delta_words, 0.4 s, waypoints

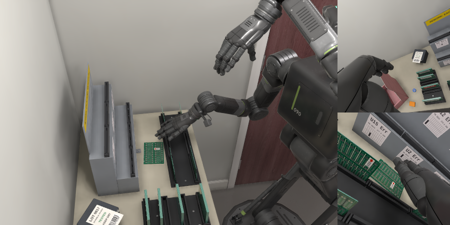R 52 1075 1021, -5 100 -1, -99 -5 -14, 30, tips 56 104 75, 27 144 97, 4 153 102, -17 142 101, -40 122 86. L 189 508 777, 0 100 0, 91 0 42, 96, tips 15 12 123, 21 -106 124, 4 -106 125, -13 -107 122, -28 -104 102. Base. Camera 1960, 0 67 74, 100 0 0

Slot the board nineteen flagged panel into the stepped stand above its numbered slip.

R left 34 down 61 near 5 ccw 6 close 1t500500500i500500500m500500500r499503496 L right 0 tipaway 0 B500500500
